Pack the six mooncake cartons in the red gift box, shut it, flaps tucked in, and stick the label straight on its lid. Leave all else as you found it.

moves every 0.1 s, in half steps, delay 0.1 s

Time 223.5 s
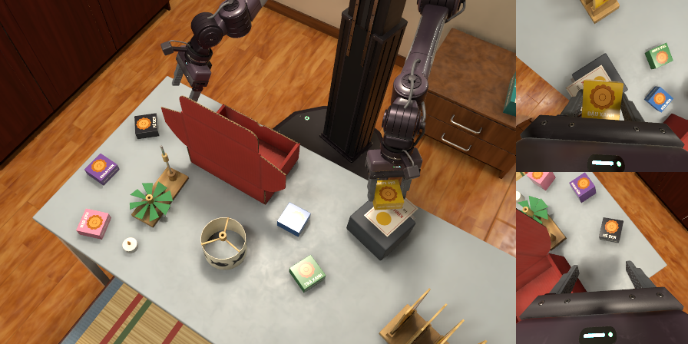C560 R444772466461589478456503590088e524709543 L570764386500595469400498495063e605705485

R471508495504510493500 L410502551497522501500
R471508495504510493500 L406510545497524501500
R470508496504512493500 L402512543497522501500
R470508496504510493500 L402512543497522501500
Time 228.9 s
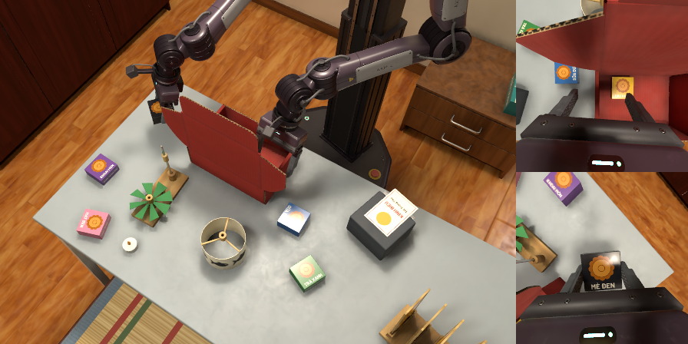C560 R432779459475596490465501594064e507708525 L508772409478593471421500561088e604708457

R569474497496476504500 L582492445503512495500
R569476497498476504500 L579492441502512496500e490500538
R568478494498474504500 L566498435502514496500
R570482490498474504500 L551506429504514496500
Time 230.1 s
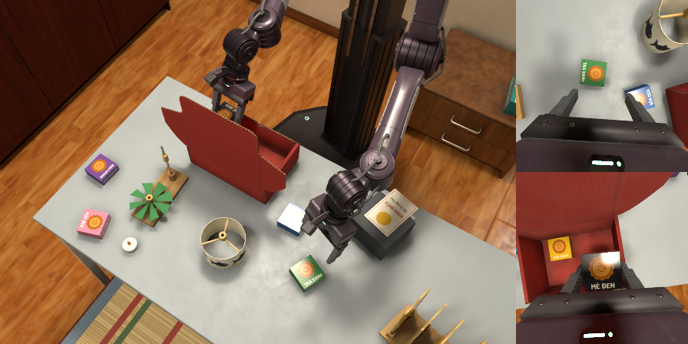C560 R478773445478593469418500558064e524709543 L531779356479597487444500583088e584706437

R516500495500494500500 L496500482
hold
L500498504
hold
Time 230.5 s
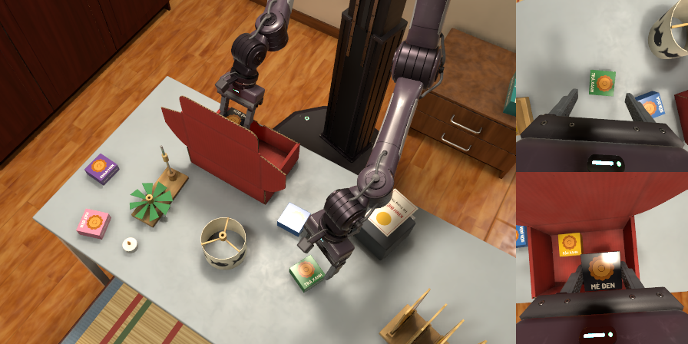C560 R481773443479592468416500554064e524709542 L531780351480597488446500584088e583704434

hold
hold
hold
L498496504
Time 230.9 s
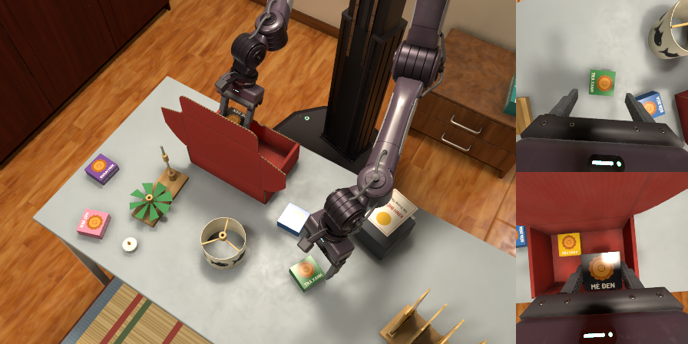C560 R481773443479592468416500554064e524709542 L531780351480597487446500584088e583704434

hold
hold
hold
R501514503503500499500 L499508502
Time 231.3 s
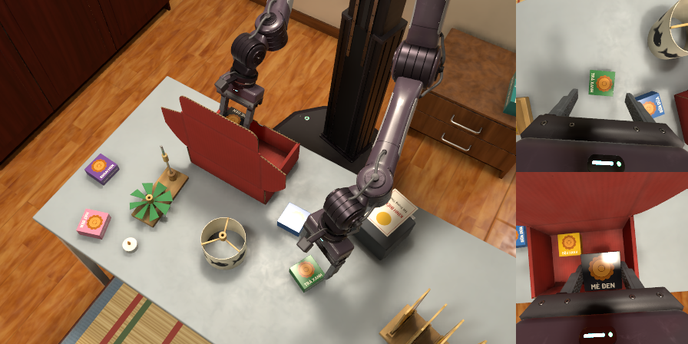C560 R481773443479592468416500555064e524709542 L530780351480597487446500584088e583704434

R501530503506500496500 L497522501
R501550503511500492500e482502473 L496536498
R501566503515500488500e472500466 L493546496
R498568504513500491500e470500467 L491550496
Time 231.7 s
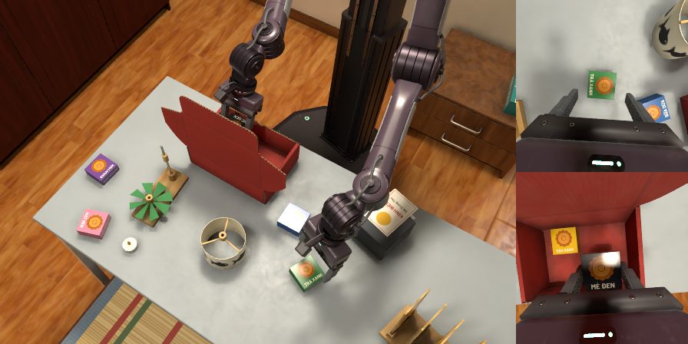C560 R481782443483595474416500555064e522709539 L530786351480597488446499584088e582704432

R500564504510500494500e474498471 L489550495
R502554505e479500480 L490542497
R501540503e482500487 L492532498
R500524504e488500492 L496520500
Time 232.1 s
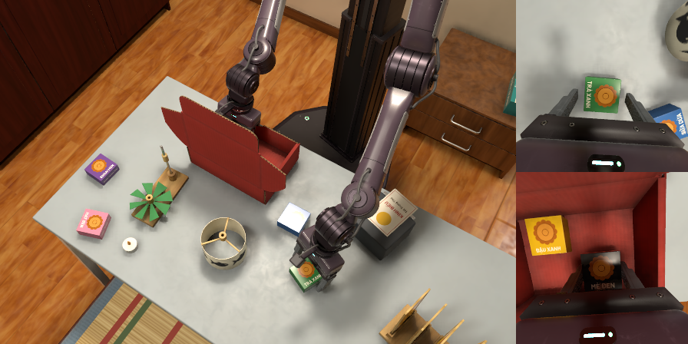C560 R481796443487597481416500555064e517709533 L527797349480597488446499584088e577700425

R501512503 L499508502
R501504503
hold
hold
R501498503500500500514 L501498503500500500468
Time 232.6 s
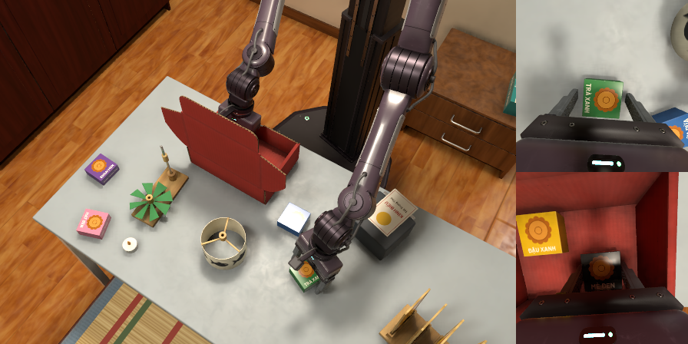C560 R481799443487597480416500555064e515709532 L527800349480597487446500584088e575697422

hold
hold
L500496504
hold
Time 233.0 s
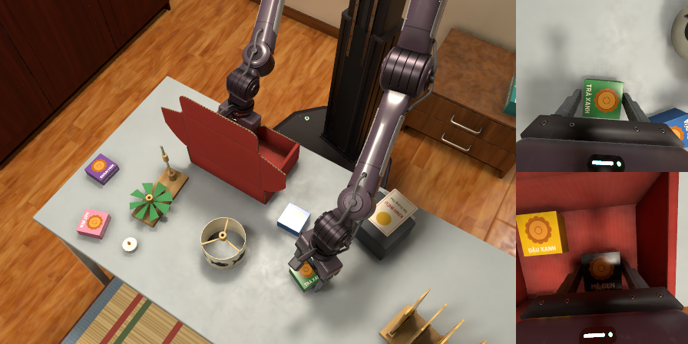C560 R481799443487597481416500555078e515709532 L527800349480597487446500584069e574697422

hold
R501490503 L500490504
R499476502 L502478505498500499492
R498452504497500501500 L504460506
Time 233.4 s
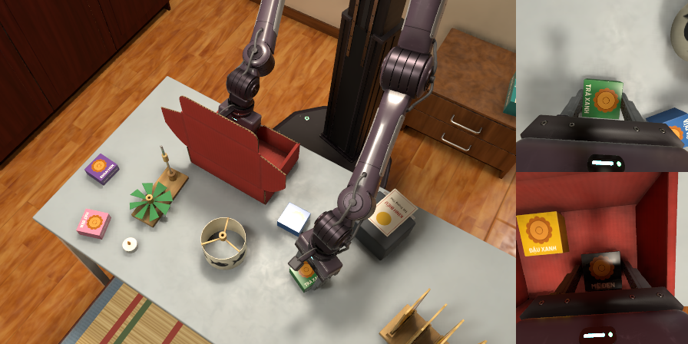C560 R481798443487597481416500555078e515709533 L527799349480597488446500584063e575697422

R500426504491500504500 L505442507499500502500
R496410504487500507511 L506434514
R486410506484502510500 L508436529498498504500
R460426513487506509500 L511444546495496506500
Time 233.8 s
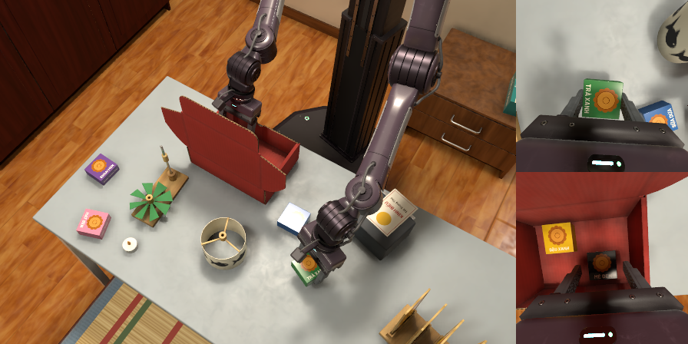C560 R480783444484596475416500555078e516710541 L528788350480597487446500584063e581702430

R431454526493512505500 L514452561493496510500
R410474533500516500500 L515456572492496512500
R402484536502518496500 L516458575491494513500
R399486536502518496500 L514460574491494513500
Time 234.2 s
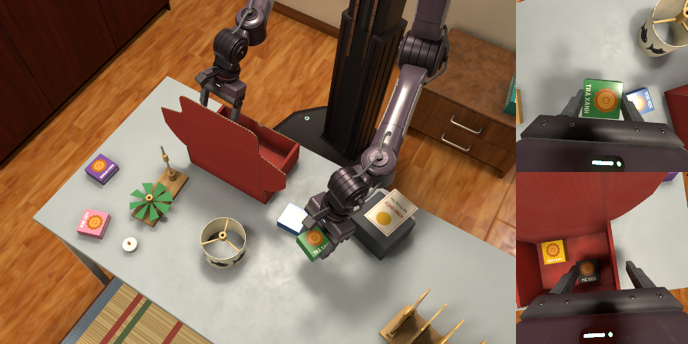C560 R467772448478593471421500561089e515710546 L531777362474595481443501582063e589709448

R398488538504518497500 L514460574492494512500
R398488538504518496500 L510458574490494511500
R398488538504518496500 L501458574489494513500
R398488538504518497500 L492458574491496513500
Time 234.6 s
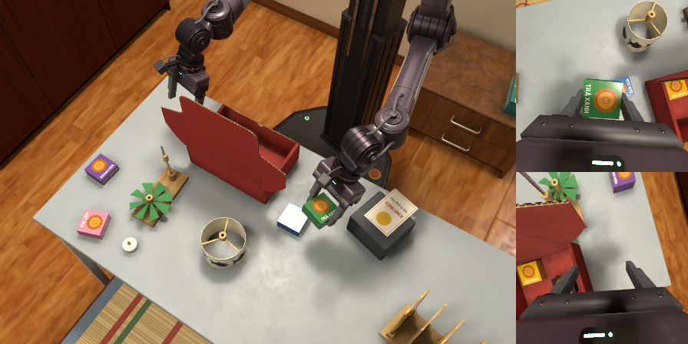C560 R444770456478595477430501572089e511710540 L534768378467590473439501579063e598709468

R398488538504520497500 L486458576491496513500e537476573
R398488538504520496500 L480462575491494513500e544470564
R398488538504518497500 L475466577489494513500e547468553
R401488537504518497500 L469470574490496511500e546468541
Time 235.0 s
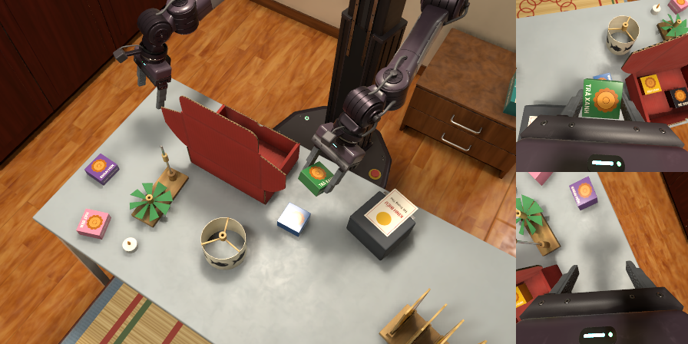C560 R421767464478596483441501581089e502709533 L531759395459584465435500576063e608704485

R402486538504518497500 L468472573492494512500e537472534
R415486531504516497500 L473476563493494510500e524476528
R441492524504510497500 L484482546494496508500e513484522
R466494514500506500500 L491488527496498504500
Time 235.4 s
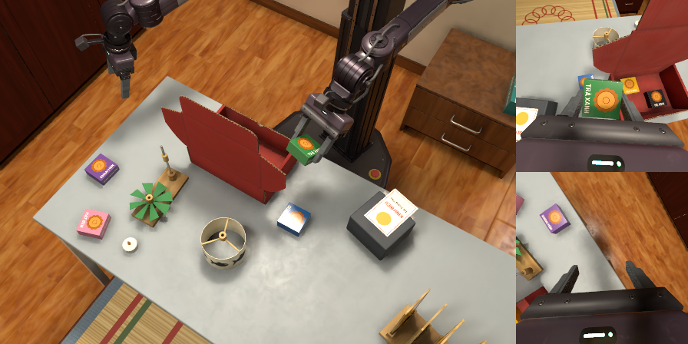C560 R398765472479597489453500588089e485703526 L524752411454578457432500573063e617696494

hold
hold
R504496500502500501500
R502498501
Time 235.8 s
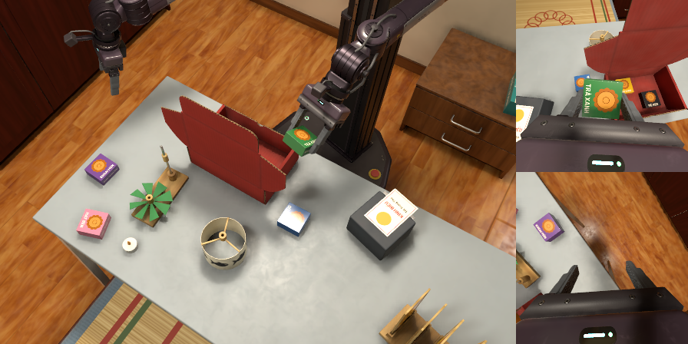C560 R395765474479597489455500589089e485703526 L523751414453577456432500573063e618696495

hold
hold
B500497503
B500490514
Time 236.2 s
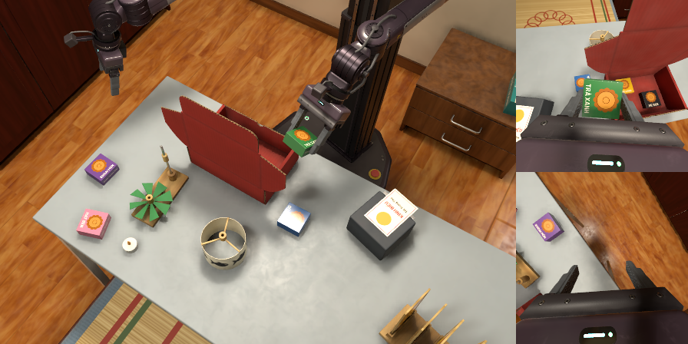C560 R395765474479597490455500589089e484703526 L523752413453577456432500573063e618696495

B501479528
B502467542
B503458554
B503452563
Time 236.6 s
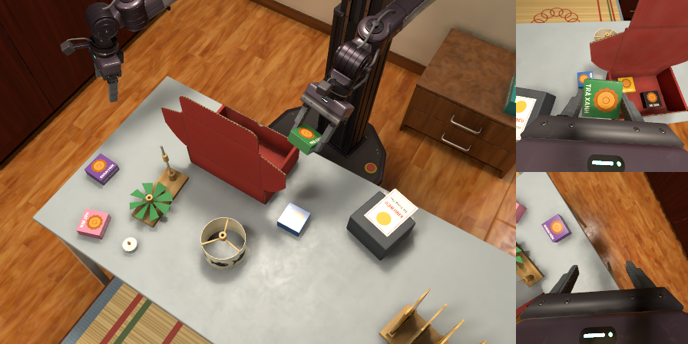C560 R394764466479597488448499585089e478703526 L526752416456577453426500567063e613696505

B504448568
B504447570
B504448569
B504451565
